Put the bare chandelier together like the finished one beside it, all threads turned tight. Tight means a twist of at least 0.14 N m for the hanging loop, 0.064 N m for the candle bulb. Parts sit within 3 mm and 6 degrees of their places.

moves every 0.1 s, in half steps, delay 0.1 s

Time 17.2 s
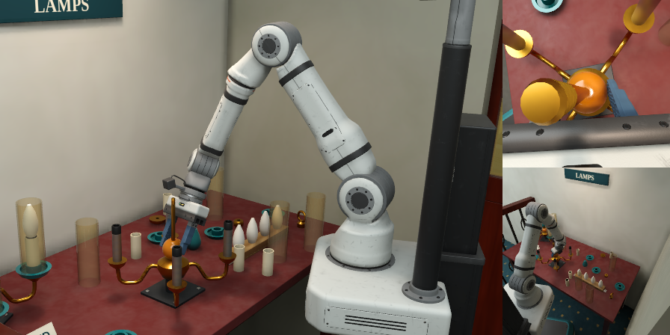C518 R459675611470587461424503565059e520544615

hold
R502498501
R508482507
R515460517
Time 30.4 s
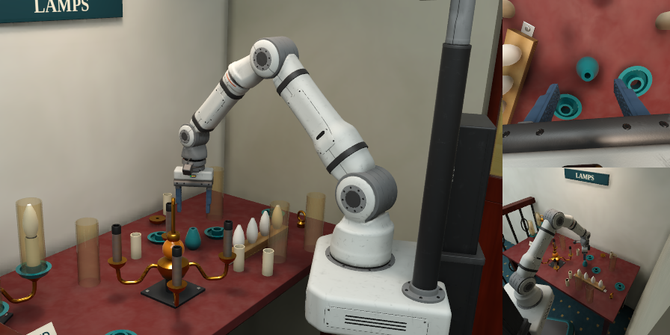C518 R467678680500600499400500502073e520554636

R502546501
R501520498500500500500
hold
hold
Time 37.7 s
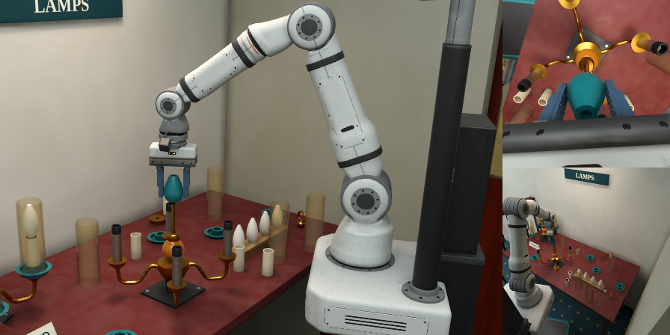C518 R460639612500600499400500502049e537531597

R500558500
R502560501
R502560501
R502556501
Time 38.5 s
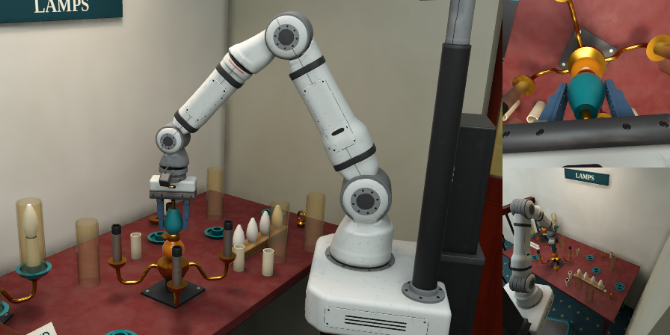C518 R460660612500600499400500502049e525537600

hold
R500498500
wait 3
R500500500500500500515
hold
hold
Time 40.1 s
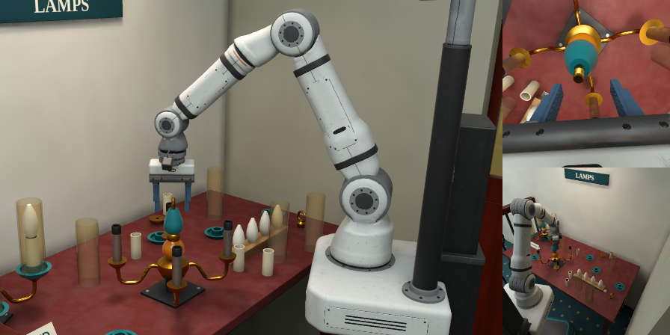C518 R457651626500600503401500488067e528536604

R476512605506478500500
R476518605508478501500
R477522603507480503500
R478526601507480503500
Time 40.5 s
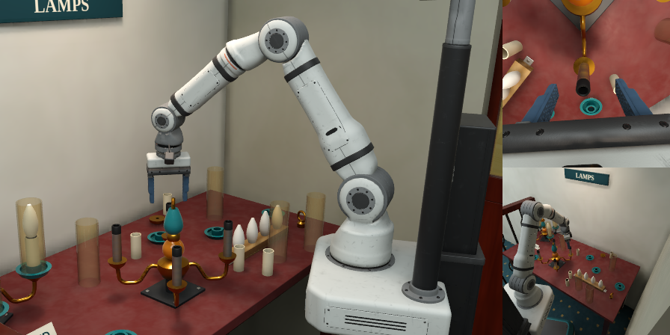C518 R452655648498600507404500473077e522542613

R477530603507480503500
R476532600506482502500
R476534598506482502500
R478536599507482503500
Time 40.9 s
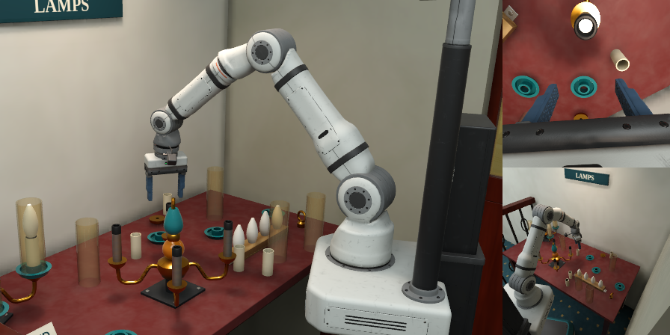C518 R447661667496599510408500461077e517548622

R478536599507482503500
R476538598505482504500
R477540596505480504500
R478544594507480505500
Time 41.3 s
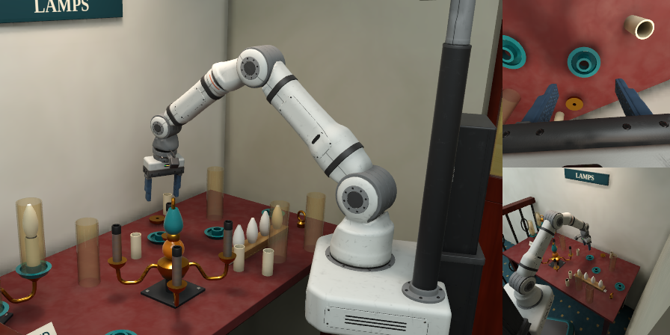C518 R441670691491599513415500447077e510563637

R476544594507482505500
R476546594507482505500
R477550592505482504500
R478554588505480504500
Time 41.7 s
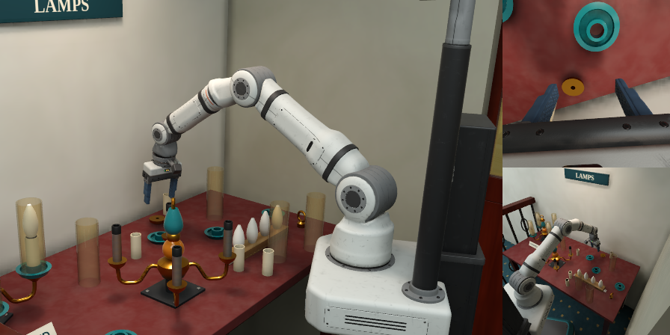C518 R436680711487598516424500435077e507579649

R480558584507480505500
R482558573506482507500
R486552552504486506500
R491540529503490503500
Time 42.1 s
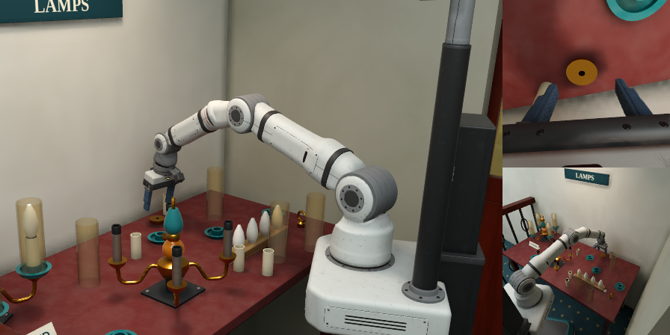C518 R433691726482597517432500427077e505594656

R496520511502494501500
hold
hold
hold
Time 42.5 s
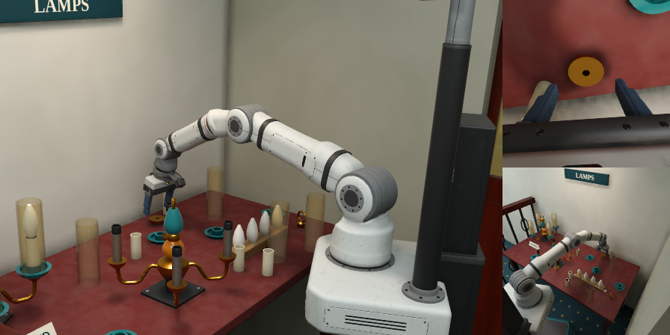C518 R432695728481597517435500424077e505602659

R500520500
R500540500
R500546500
R500534500
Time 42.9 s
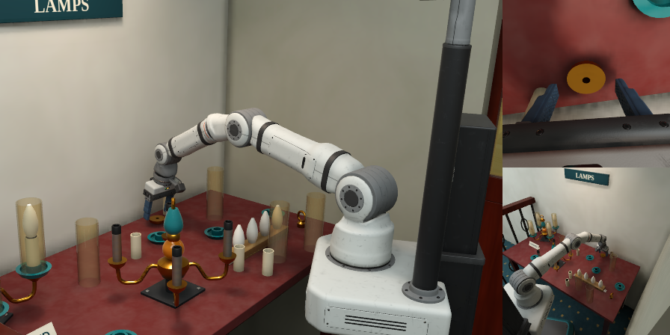C518 R432702728481597517435500424077e504607659

R501518498
hold
hold
R500498500500500500471
hold
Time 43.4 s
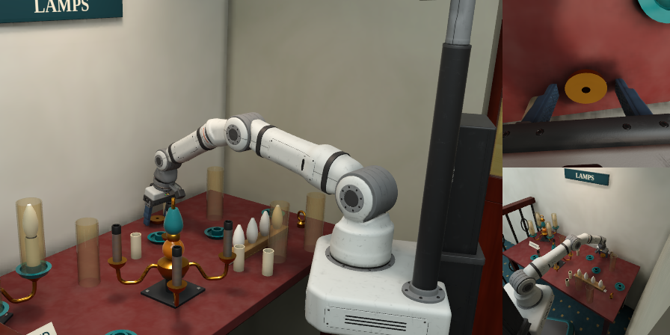C518 R432704728481597517435500424077e504608659

hold
hold
hold
hold
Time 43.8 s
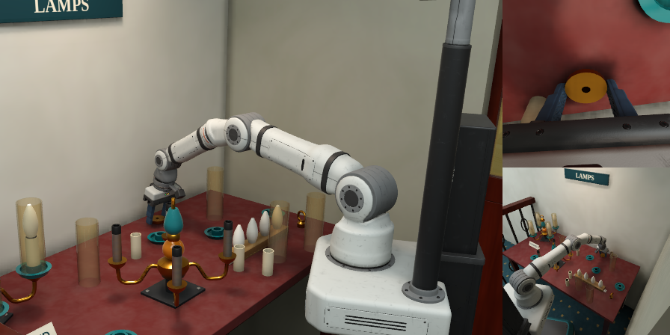C518 R432704728481597517435500424053e504608659

hold
hold
R502476494500500500495
R504452484
R509430461500498500500
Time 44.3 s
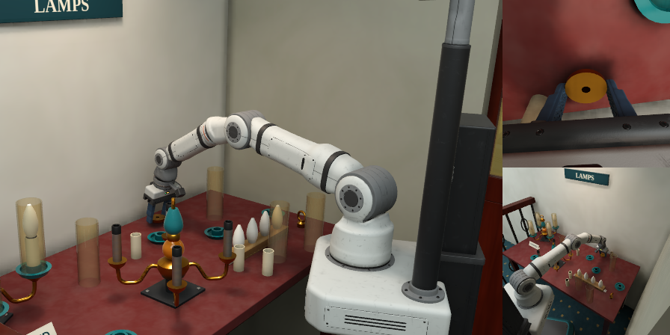C518 R432699726480597517435500424053e504603658

R514424437500496500500
R517422423500496500500
R518426417500496500500
R519430413498496499500
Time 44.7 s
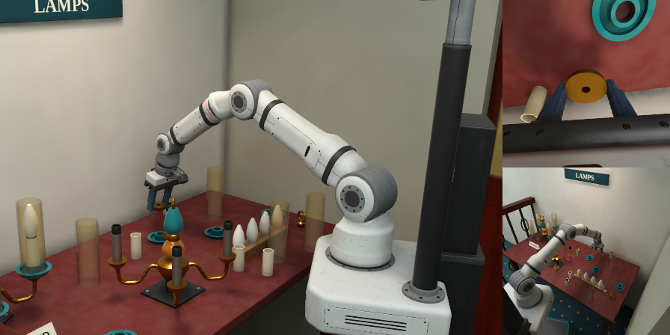C518 R435685714480596517437500423053e507584652

R520432411498496499500
R520434411498496499500
R520436411498496499500
R520438411500496500500
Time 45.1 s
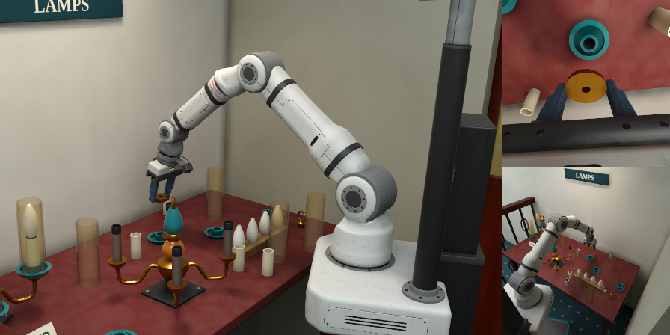C518 R440671695479596516439500421053e512564640

R521438409500496500500
R521438409
R519440409499496497500
R519442407
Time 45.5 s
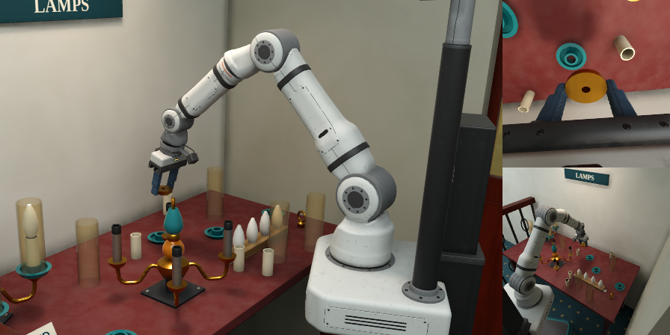C518 R444658675479596516441500419053e519549627

R519444407498496499500
R521444407
R520444405500496500500
R520446405500496500500
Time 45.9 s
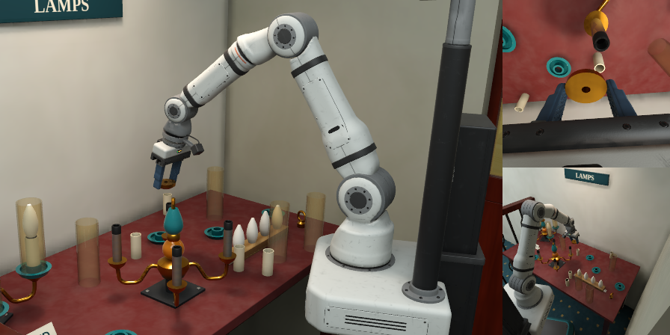C518 R449646655479597515443500418053e529538614

R521448403498496499500
R521452403498496499500
R521456403500496500500
R522462401500494500500
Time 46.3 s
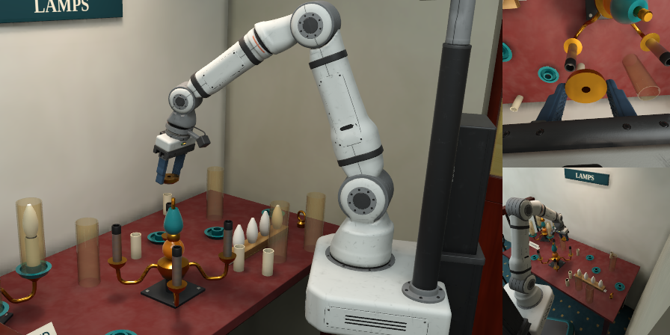C518 R454635634478596514446500416053e540531602

R519470407498494499500
R515490429
R509508456498498499500
R504510480500498500500
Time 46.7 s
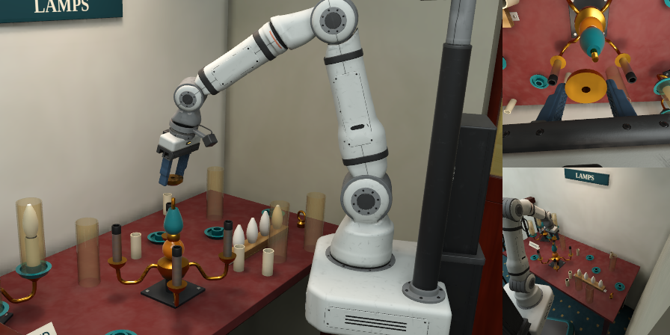C518 R458631617478597514448500415053e549527595

hold
hold
hold
hold
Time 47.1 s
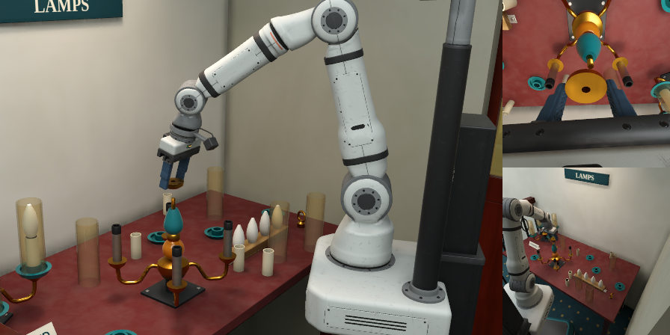C518 R458632616478597513449500414053e549527594

hold
R502510490
R503520482
R502524484
R503522493
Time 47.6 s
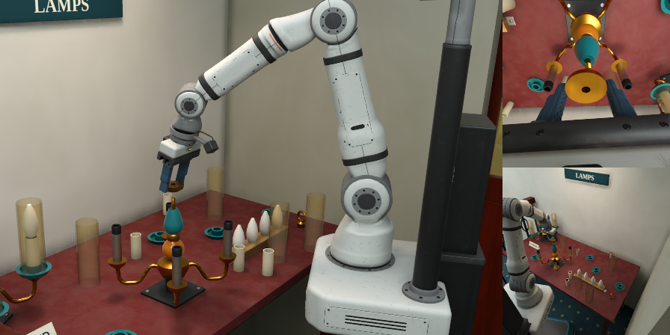C518 R458634614478597514449500414053e549527594

R501522498
R500520500
R500512500
hold
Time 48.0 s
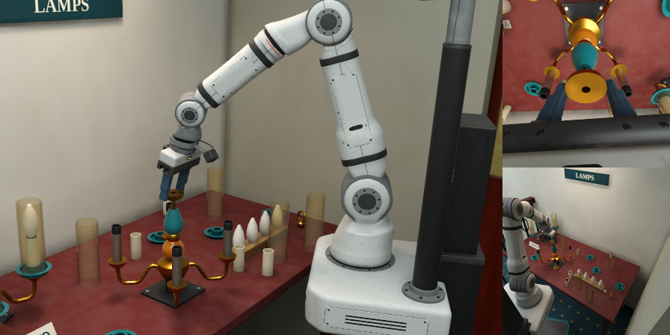C518 R458639613478597513449500414053e546528594

hold
R500512500
R500524500
R500528500
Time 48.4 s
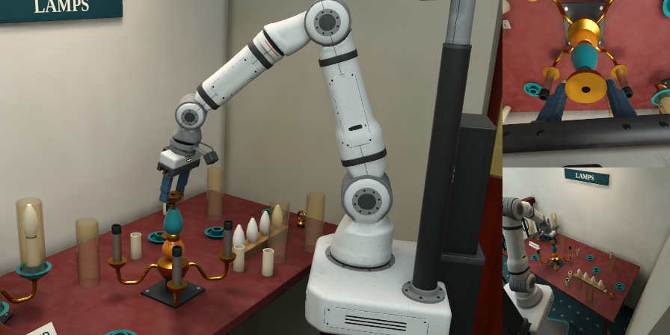C518 R458641613478597513449500414053e545528594

R500522500
hold
R500504500
hold
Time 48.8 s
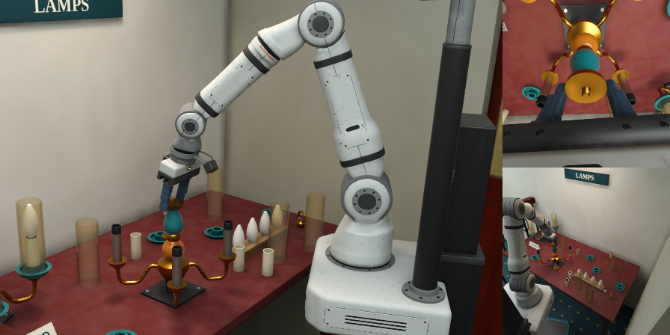C518 R458645613478597513449500414053e542529595

hold
R500502500499500497514
hold
R500500500500500500500
hold
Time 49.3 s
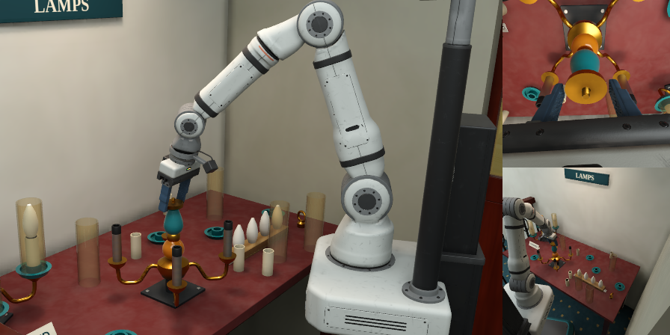C518 R458646613479597513449500414065e542529595

R504486500
R506464500
R519448512498498499500
R536442529497498497500
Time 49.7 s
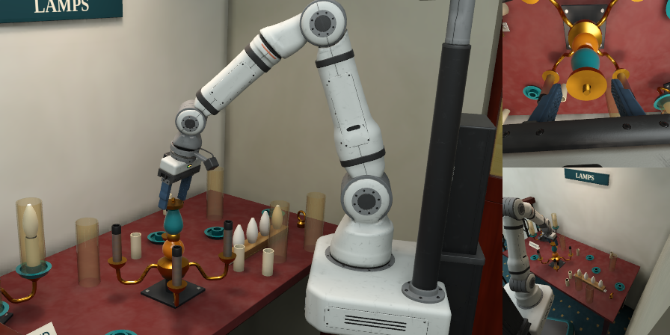C518 R459642613478597513449500414067e545528594

R551452550498498495485
R561470569498498495500
R568490578498498495500
R569504581498498495500
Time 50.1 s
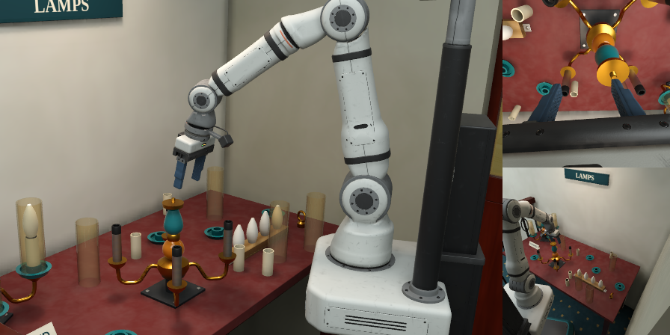C518 R469632623481597511450500413066e556526595

R567512582498496495500
R567518582
R567522582500498496500
R567526582500498496500
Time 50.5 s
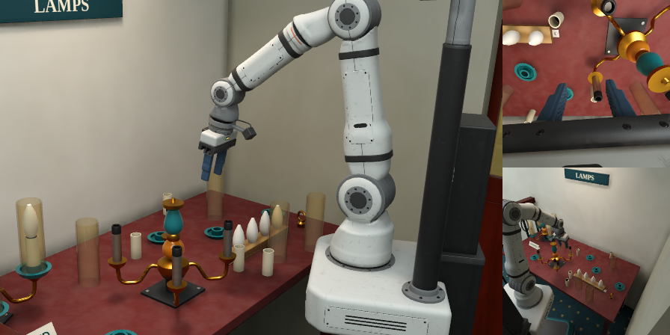C518 R485635643483598508452499412052e561525599

R565530581498498495500
R565532581498498495500
R565534581500498496500
R563536581500498494500
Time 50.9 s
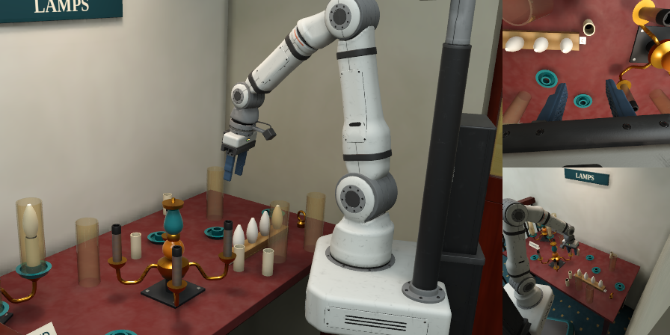C518 R497640658486599506454499411052e560526604

R563536581500498494500
R563538581500498496500
R563540581500498496500
R561542580498498495500
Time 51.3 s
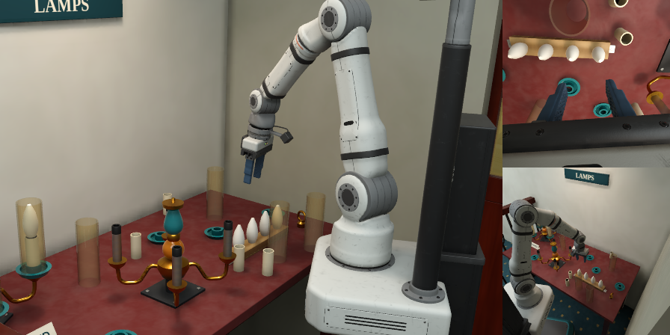C518 R511648675489599505455500410052e557528615

R559544579498498495500
R560544577500498496500
R562546578500498496500
R560546577500498496500
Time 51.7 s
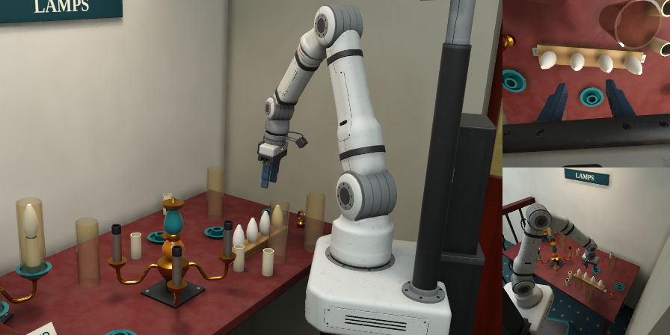C518 R524657692492600503457499410052e556534630

R558548577500498496500
R558550577500498496500
R559552575500498496500
R557554574500496496500
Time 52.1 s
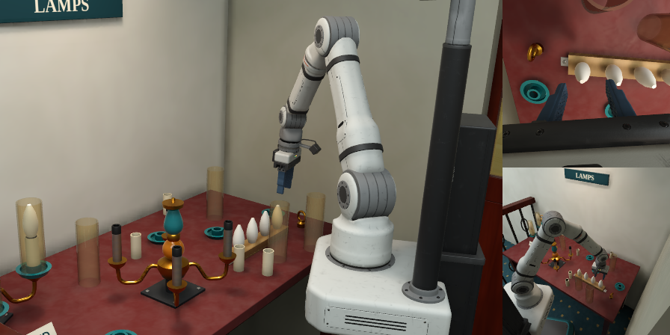C518 R538669711495600502459499409052e559545649

R556556571500496494500
R553560568500498494500
R544558558498498495500
R530552540
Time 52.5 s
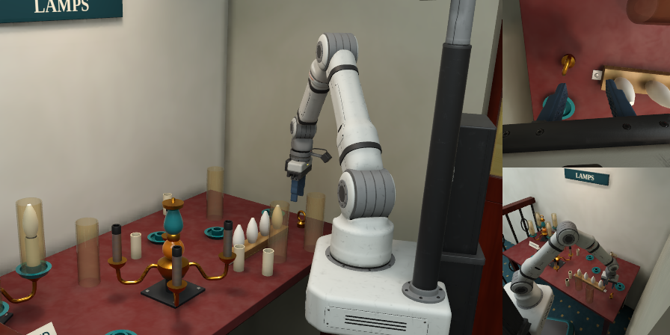C518 R548679724498600501461500408052e562554660

R515536521
R506516507
R502502501501500498500
hold
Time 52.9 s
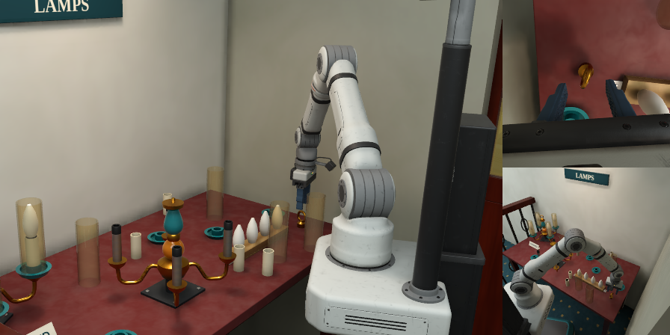C518 R552687730499600500461499408052e563561667

hold
R498522499
R498546499
R499564502
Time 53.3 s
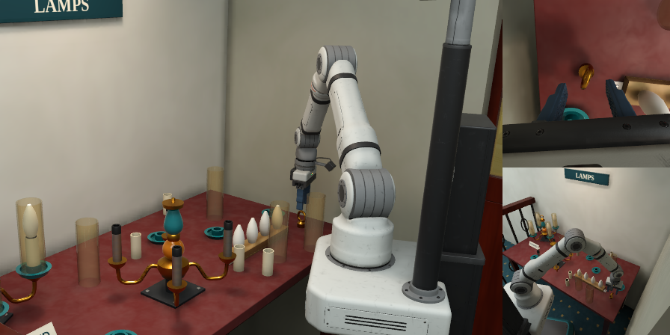C518 R552691730500600500461500408052e562564669

R499566502
R500556500
R501540498
R500520500
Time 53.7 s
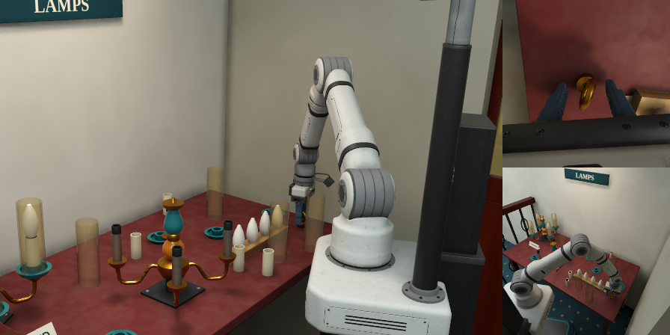C518 R552702730500600499461499408052e562570674

hold
hold
R501498498500500500472
hold
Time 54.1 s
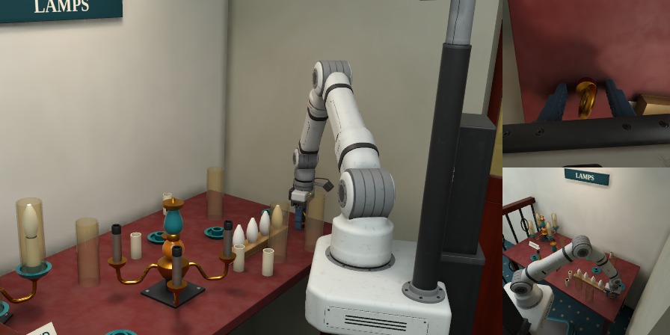C518 R552705730500600500461500408052e561572675

R500500500
hold
hold
hold
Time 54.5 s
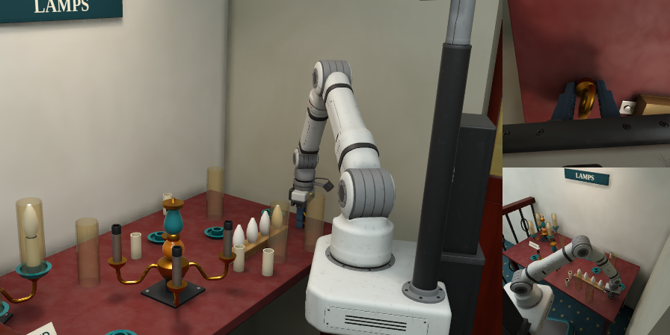C518 R552705730500600500461500408028e561572675

hold
R500500500500500500495
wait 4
R500480500
R500460500
R500446500
R497440497500498500500
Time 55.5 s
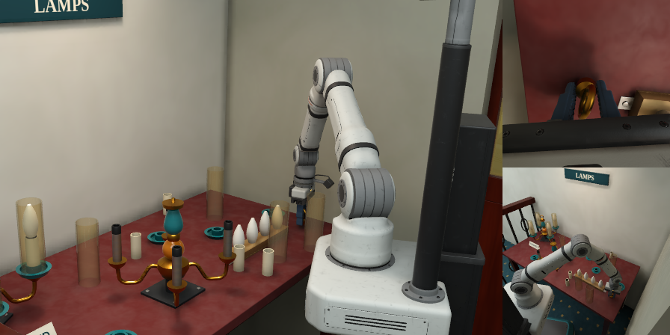C518 R552701730500600500461500408027e562569673

R487430484500488500500
R475422466500476500500
R460422448500470500500
R451428438500468500500
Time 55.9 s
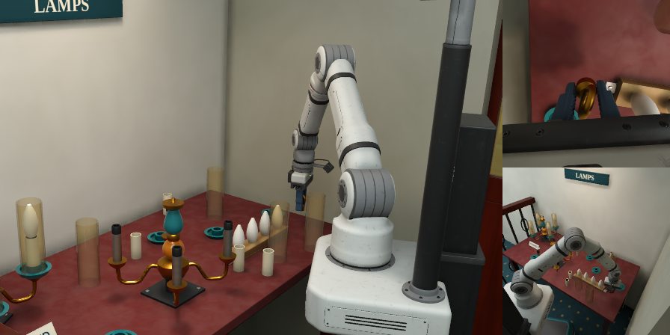C518 R549684725500600500472500404027e560555661

R446434429500468500500
R443440426498468499500
R442444423498468499500
R440448423497468501500
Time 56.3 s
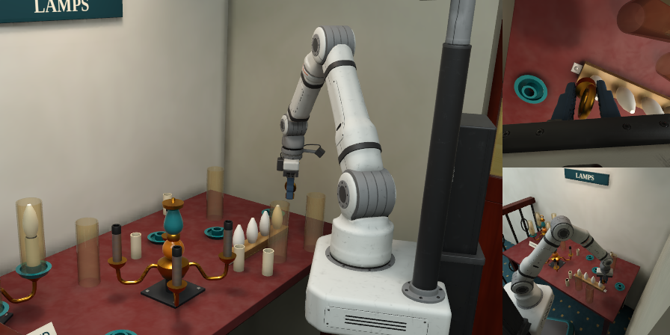C518 R537671710501600500496500400027e556543646

R440450423499468502500
R440450423500468500500
R438452422500468500500
R437454419497470501500
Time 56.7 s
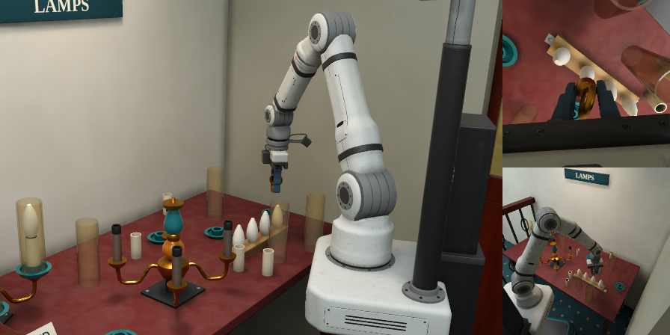C518 R526661695500600501517501401027e554537635

R437458419497470501500
R439458420498470499500
R437458419500468500500
R435460419499468502500
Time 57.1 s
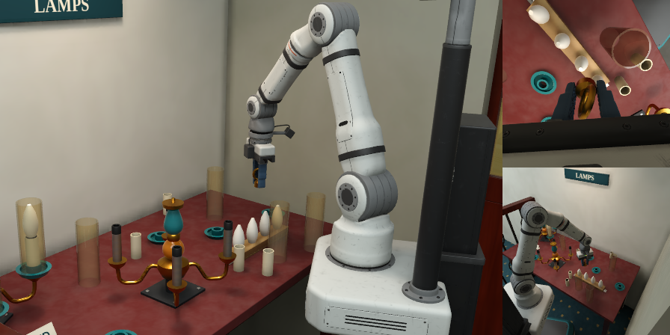C518 R511651675501600500541500409027e553530618

R435462419497468501500
R435462421498468499500
R435464419500468500500
R436464417499468502500
